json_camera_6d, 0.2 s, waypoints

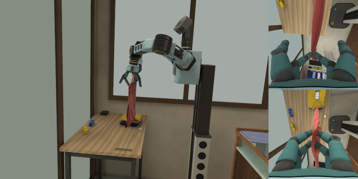R 5 -130 1662, -19 92 34, 97 23 -9, 0, tips 19 -5 132, 19 10 132, -19 8 132, -19 -8 132. L -28 -37 1396, -17 97 19, 98 18 -4, 112, tips 19 71 129, 19 -70 129, -19 -8 128, -19 8 128. Base. Camera 1450, 4 -99 -16
{"right": {"position": [0.005, -0.130, 1.662], "rotation": [0.160, -0.315, 0.935, 0.968, 0.234, -0.087], "gripper": 0.000, "thumb": [0.019, -0.005, 0.132], "index": [0.019, 0.010, 0.132], "middle": [-0.019, 0.008, 0.132], "ring": [-0.019, -0.008, 0.132]}, "left": {"position": [-0.028, -0.037, 1.396], "rotation": [0.076, -0.183, 0.980, 0.983, 0.177, -0.043], "gripper": 0.112, "thumb": [0.019, 0.071, 0.129], "index": [0.019, -0.070, 0.129], "middle": [-0.019, -0.008, 0.128], "ring": [-0.019, 0.008, 0.128]}, "base": [0.000, 0.000, 0.000]}

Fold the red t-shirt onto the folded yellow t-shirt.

{"right": {"position": [0.008, -0.122, 1.665], "rotation": [0.166, -0.411, 0.896, 0.973, 0.214, -0.082], "gripper": 0.000, "thumb": [0.018, 0.022, 0.113], "index": [0.019, -0.030, 0.103], "middle": [-0.019, -0.030, 0.103], "ring": [-0.019, 0.030, 0.103]}, "left": {"position": [-0.025, -0.050, 1.392], "rotation": [0.077, -0.208, 0.975, 0.984, 0.171, -0.041], "gripper": 0.112, "thumb": [0.019, 0.071, 0.129], "index": [0.019, -0.070, 0.129], "middle": [-0.019, 0.005, 0.121], "ring": [-0.019, -0.005, 0.121]}, "base": [0.000, 0.000, 0.000]}
